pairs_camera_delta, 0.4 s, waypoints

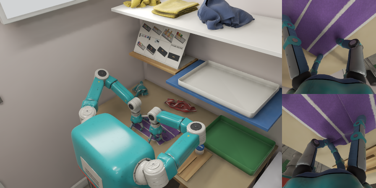R 101 291 1497, 8 80 59, 68 39 -62, 0, tips 0 -6 121, 83 0 119, 0 4 120, -85 0 117. L -22 235 1614, 9 80 59, 68 39 -62, 52, tips 0 32 123, 96 0 109, 0 -33 123, -94 0 110. Base. Camera 1153, -8 -80 -59

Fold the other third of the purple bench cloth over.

R: position x=+1 y=+0 z=+1 rotation rx=-0.3 ry=-0.2 rz=+0.3 thumb thumb_x=+0 thumb_y=+13 thumb_z=-8 index index_x=+2 index_y=+0 index_z=-2 middle middle_x=+0 middle_y=-16 middle_z=-10 ring ring_x=-1 ring_y=+0 ring_z=+0 | L: position x=+1 y=+4 z=+2 rotation rx=-0.8 ry=-0.7 rz=-0.5 grip=-9 thumb thumb_x=+0 thumb_y=-7 thumb_z=+0 index index_x=+0 index_y=+0 index_z=+0 middle middle_x=+0 middle_y=+4 middle_z=+0 ring ring_x=-2 ring_y=+0 ring_z=-2
